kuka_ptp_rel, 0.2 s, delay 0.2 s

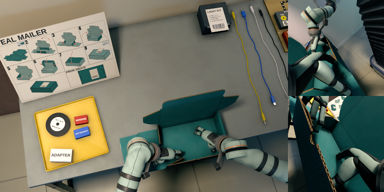R joints 31 31 -44 103 42 -73 51, 466 -84 813, 3 2 -100, 89 45 4, 81, tips 13 -11 103, 18 89 104, 4 89 106. L joints 31 20 -23 89 96 -103 -20, 424 79 830, -10 -3 -99, -3 100 -3, 81, tips 13 11 103, 18 -90 104, 3 -90 106. Torso joints 285. Base. Camera 219 216 2143, 34 -8 -94, -23 -97 0

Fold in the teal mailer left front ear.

R: SET_thumb({thumb_x 0.0, thumb_y 2.1, thumb_z -0.2})
L: PTP_REL {A1 -0.90, A2 1.18, A3 2.29, A4 0.52, A5 -2.30, A6 2.41, A7 -1.53}
